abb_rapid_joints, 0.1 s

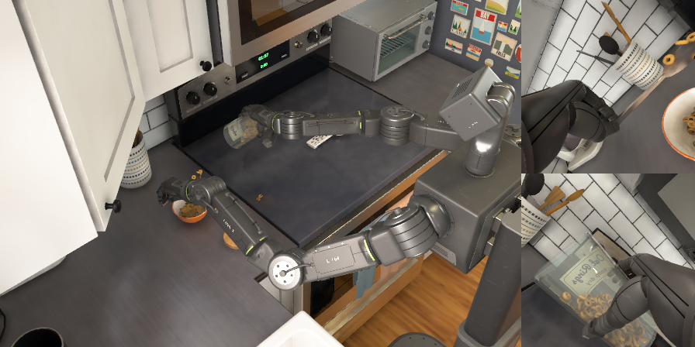R joints 83 -14 -85 35 13 -48 73, 756 113 188, 57 0 -82, 82 7 57, 76, tips 13 -6 104, 17 84 105, 3 82 107, -11 83 103, -23 89 85. L joints 45 39 -13 71 22 -51 7, 704 468 149, 41 24 -88, -89 -12 -44, 0, tips 13 -32 104, 18 -43 106, 3 -43 105, -11 -41 102, -23 -40 92. Torso joints 784. Camera -360 982 1293, 57 -46 -68, -66 -75 -4
T_ROB_R: MoveAbsJ [83.0,-14.1,-84.5,34.8,13.3,-48.3,72.8], vmax, fine, tool0;
T_ROB_R: g_MoveTo 75.9;
T_ROB_R: Set_thumb [13.0,-5.7,104.2];
T_ROB_R: Set_index [17.0,83.8,105.0];
T_ROB_R: Set_middle [2.6,81.8,106.6];
T_ROB_R: Set_ring [-10.9,82.7,103.2];
T_ROB_R: Set_little [-23.2,89.1,84.7];
T_ROB_L: MoveAbsJ [45.3,38.8,-13.2,71.4,22.4,-50.7,7.4], vmax, fine, tool0;
T_ROB_L: g_MoveTo 0.0;
T_ROB_L: Set_thumb [13.0,-32.5,104.1];
T_ROB_L: Set_index [18.1,-43.1,105.8];
T_ROB_L: Set_middle [3.2,-43.0,104.6];
T_ROB_L: Set_ring [-10.6,-41.1,101.7];
T_ROB_L: Set_little [-23.0,-39.5,92.0];
Set_torso [784.4];

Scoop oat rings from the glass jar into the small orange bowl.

T_ROB_R: MoveAbsJ [83.1,-14.0,-84.5,35.1,13.3,-48.5,72.8], vmax, fine, tool0;
T_ROB_R: g_MoveTo 60.8;
T_ROB_R: Set_thumb [14.6,44.0,100.1];
T_ROB_R: Set_index [16.8,57.5,106.9];
T_ROB_R: Set_middle [3.3,57.6,102.7];
T_ROB_R: Set_ring [-10.5,80.3,103.5];
T_ROB_L: MoveAbsJ [42.9,39.2,-12.2,74.1,22.2,-47.7,8.0], vmax, fine, tool0;
T_ROB_L: Set_thumb [15.8,-57.5,92.0];
T_ROB_L: Set_index [15.5,-23.4,96.1];
T_ROB_L: Set_middle [3.5,-40.1,103.2];
T_ROB_L: Set_ring [-9.4,-36.4,99.3];
